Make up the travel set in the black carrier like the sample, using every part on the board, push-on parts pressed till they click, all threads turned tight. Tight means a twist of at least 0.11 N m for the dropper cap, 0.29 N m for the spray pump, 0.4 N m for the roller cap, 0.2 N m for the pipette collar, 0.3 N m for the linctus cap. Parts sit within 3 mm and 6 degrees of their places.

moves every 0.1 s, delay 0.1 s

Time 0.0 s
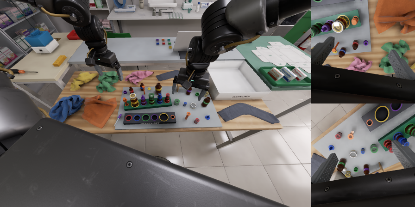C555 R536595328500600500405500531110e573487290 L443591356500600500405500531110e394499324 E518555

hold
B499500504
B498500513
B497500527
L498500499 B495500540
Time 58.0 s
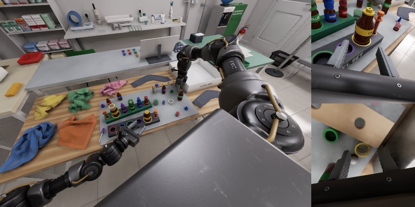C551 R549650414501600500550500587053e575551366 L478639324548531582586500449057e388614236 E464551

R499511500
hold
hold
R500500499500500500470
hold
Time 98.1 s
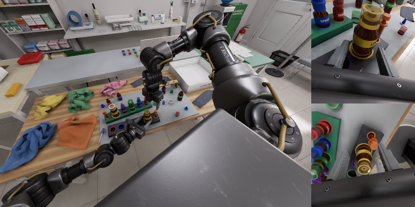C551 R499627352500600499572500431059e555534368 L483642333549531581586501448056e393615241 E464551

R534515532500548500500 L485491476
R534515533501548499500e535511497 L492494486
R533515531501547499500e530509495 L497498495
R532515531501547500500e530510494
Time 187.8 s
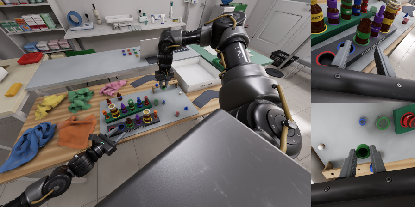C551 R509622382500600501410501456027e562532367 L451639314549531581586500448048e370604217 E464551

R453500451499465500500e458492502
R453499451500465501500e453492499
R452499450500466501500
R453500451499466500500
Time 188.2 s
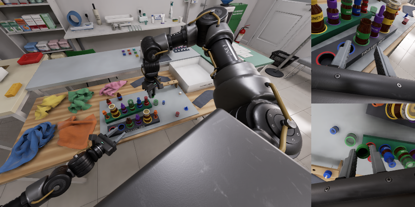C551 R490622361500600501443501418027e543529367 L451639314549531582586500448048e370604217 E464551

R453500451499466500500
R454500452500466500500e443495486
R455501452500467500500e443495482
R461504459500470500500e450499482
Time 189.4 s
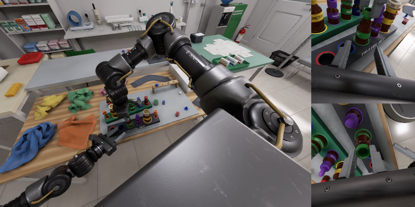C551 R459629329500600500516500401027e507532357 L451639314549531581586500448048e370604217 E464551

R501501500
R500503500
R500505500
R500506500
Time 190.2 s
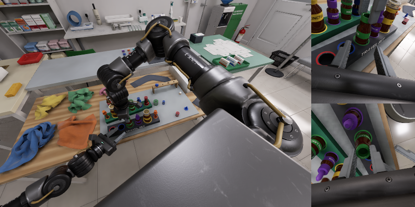C551 R459633329500600500516500401027e506535357 L451639314549531581586500448048e370604217 E464551

R500507500
R500509500
R500511500
R500513500
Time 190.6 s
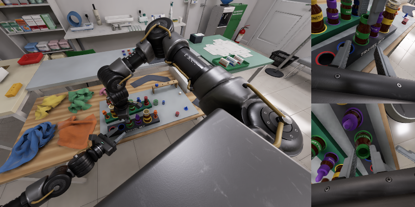C551 R459633330500600500516500401027e505536357 L451639314549531582586500448048e370604217 E464551

R500515500
hold
R500514500
hold
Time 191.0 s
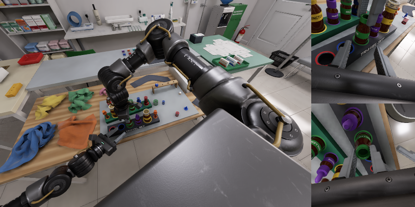C551 R459634330499600501516501401027e505536357 L451639315549531582586500448048e370604217 E464551

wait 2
R501506500
R500501500
R500500500
R500500500500500499512
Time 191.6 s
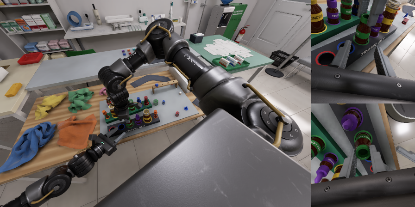C551 R460634329500600500516500401027e506536357 L451639314549531581586500448048e370604216 E464551

R501500499500500500500
hold
R500500500
R500498501
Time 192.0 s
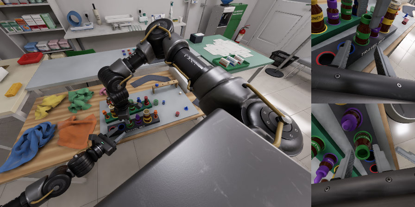C551 R460634329500600500517500401039e506536357 L451639314549531581586500448048e370604217 E464551

R500486501
R502474502e506479499
R509470507500505500500e515475502
R518473514500510500500
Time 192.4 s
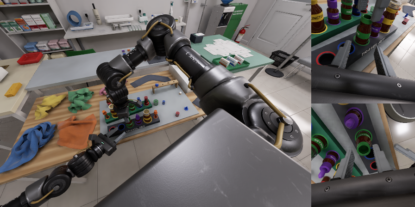C551 R460627330500600500516500401039e509530357 L451639314549531581586500448048e370604216 E464551

R531483524500518500500
R540492532499524500500
R548499538499529500500
R550500541500530500500e559501514
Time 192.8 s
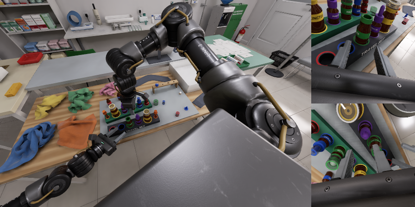C551 R473621341499600500488500401039e528527364 L451639314549531581586500448048e370604217 E464551

R550501540500530499500e557501510
R550500540500530499500e557503506
R550500540500529499500e557505503
R551500541500529500500e556506499
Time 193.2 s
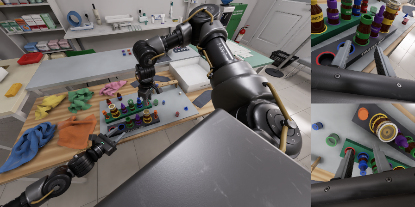C551 R494621357500600500447500415039e552529367 L451639314549531581586500448048e370604217 E464551

R550500541500530500500e551505496
R551500541501530499500
R550500540501530499500
R550500540500530500500
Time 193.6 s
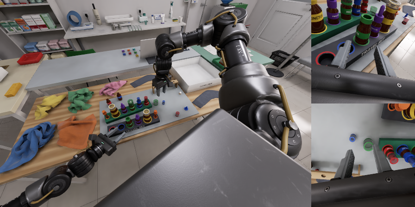C551 R515621374500600500417500444039e573531365 L451639314549531581586500448048e370604216 E464551

R550500540500529500500
R550500541501530500500e529505491
R549500540501529499500
R546501538500528499500
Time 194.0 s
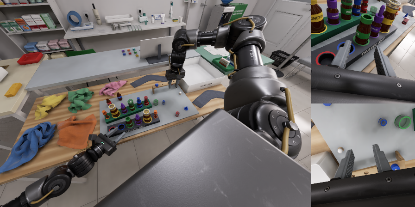C551 R533621389499600499402499479039e584534362 L451639314549531581586500448048e370604216 E464551

R539509532500525499500
R528518523501519500500
R516526514501510500500
R508530507
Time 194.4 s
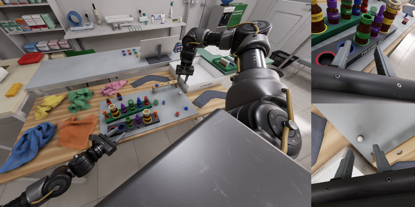C551 R549625402499600499401500514039e589538360 L451639314549531581586500448048e370604216 E464551

R502533503
R500534501
R499531500
R500526499
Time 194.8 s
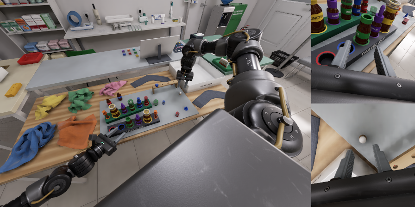C551 R551640404500600500401500517039e587546362 L451639314549531581586500448048e370604216 E464551

R500515499
hold
hold
hold
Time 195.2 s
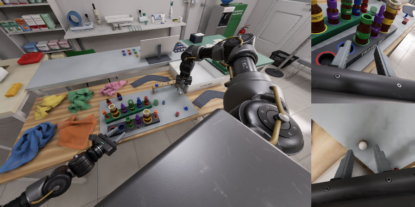C551 R551645404500600500401500517039e586548362 L451639314549531581586500448048e370604216 E464551

R500500500
R500502500
R500508500
R500514500
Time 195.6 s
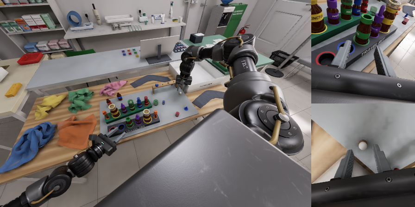C551 R551647404500600500401500517039e586549363 L451639314549531581586500448048e370604216 E464551

R500517500
R500516500
R500510500
R500504500
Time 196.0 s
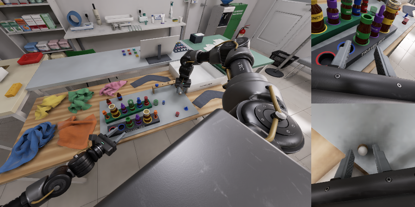C551 R551653404500600500401500517039e584552363 L451639314549531581586500448048e370604216 E464551

hold
hold
R500500500500500500473
hold
hold
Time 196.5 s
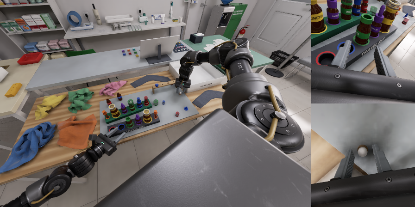C551 R551653404500600500401500517035e584552363 L451639314549531581586500448048e370604216 E464551

hold
hold
hold
R500486499500500500494
R500470499
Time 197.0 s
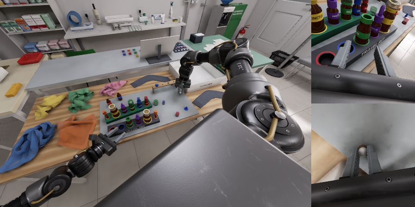C551 R551653404500600500401500517018e585551363 L451639314549531581586500448048e370604216 E464551

R500452500
R500444499
R494446496500499499500
R489456490500496499500e502478497
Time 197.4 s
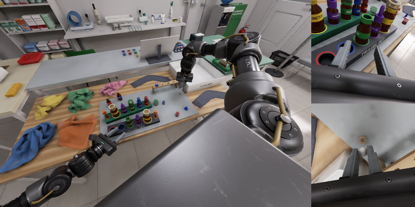C551 R551636404499600500401499517018e588545361 L451639314549531581586500448048e370604217 E464551

R477471482499486499500e496483500
R467485473499476500500e492489502
R457495466500470500500e483487505
R451499461500468500500e476485507
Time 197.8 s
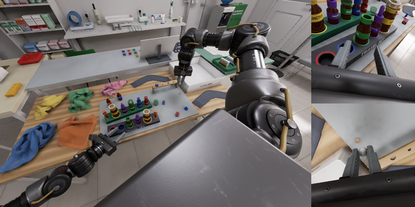C551 R542623397500600500400500498018e588538361 L451639314549531581586500448048e370604217 E464551

R448499458499467500500e470488509
R448499458499467500500e468491509
R448500458499467500500e462494510
R448500458499467501500e456492508
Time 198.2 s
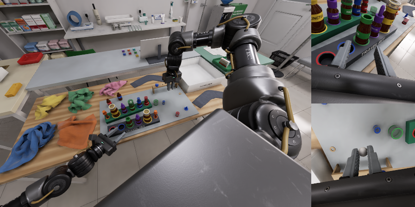C551 R520622379501600501414501449018e572532365 L451639314549531581586500448048e370604217 E464551

R448501458499467501500
R449500459500467500500
R448500458500466500500
R449500459500467500500
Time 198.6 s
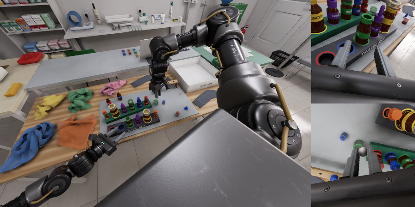C551 R499622362501600501447501415018e551529367 L451639314549531582586500448048e370604217 E464551

R449500458499467500500e440494495
R448500459499467500500e438493490
R448500459499467500500e438495486
R450500459500468501500e443497483
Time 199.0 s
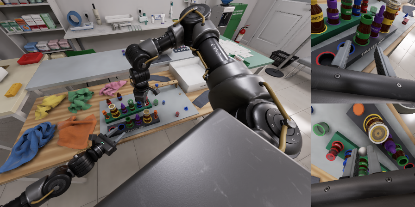C551 R480623346501600500486500401018e532528365 L451639314549531581586500448048e370604216 E464551

R455501463500470501500
R464504470500475500500
R477511482500485500500
R489515491500494501500
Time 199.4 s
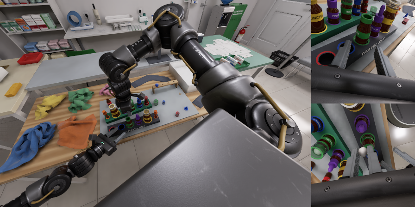C551 R462623332501600500528500404018e510527357 L451639314549531582586500448048e370604217 E464551

R497512498
R500505500
R500500500500500500500
hold
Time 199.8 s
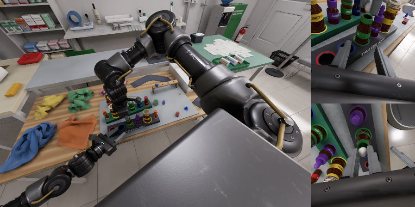C551 R459628329500600500533500406018e506531356 L451639314549531581586500448048e370604216 E464551

R500500500
R500501501
R501504500
R501505500
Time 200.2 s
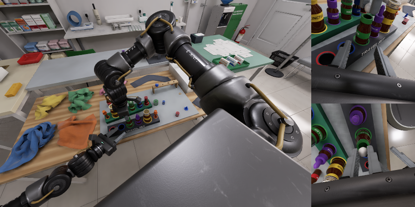C551 R459628329500600500533500406018e506531356 L451639314549531581586500448048e370604217 E464551

R500506499
R500506500
R500506500
R500506500
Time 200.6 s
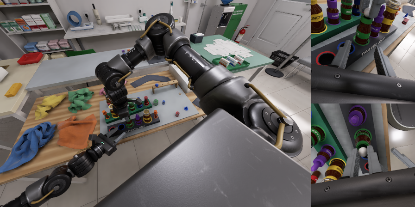C551 R459631329500600500533500406018e506533356 L451639314549531581586500448048e370604217 E464551

hold
R500500500
hold
hold
hold
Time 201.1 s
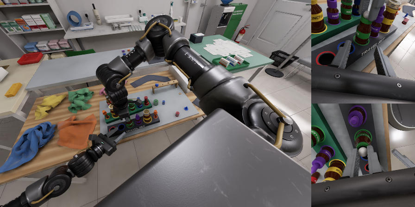C551 R459631329500600500533500406018e506534356 L451639314549531581586500448048e370604217 E464551

hold
hold
R500500500500500500510
R500500500500500500508
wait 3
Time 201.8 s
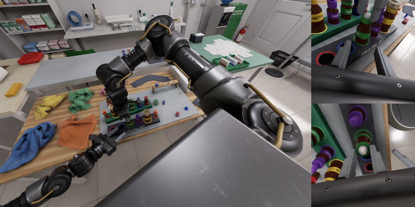C551 R459631329500600500533500406026e506534356 L451639314549531581586500448048e370604217 E464551

R501492501
R503481503500500500529
R507476507500492500500
R511481511500480500500
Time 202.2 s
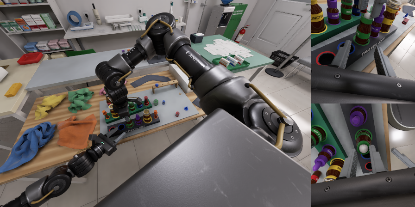C551 R460627330500600500534500406027e508529357 L451639314549531581586500448048e370604216 E464551

R516489518500467500500
R521496525500458500500e526489508
R525499529500454500500e530490509
R526499530500453500500e531493509
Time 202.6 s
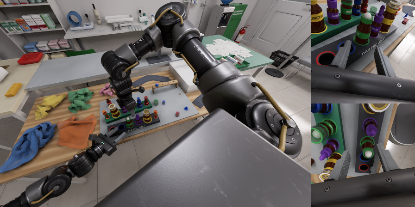C551 R467623338500600500575500433055e519525360 L451639314549531581586500448048e370604216 E464551

R526499529500452500500e530494508
R526500530500451500500e529494506
R526500530500452500500e529494505
R527500531500451499500e528495504
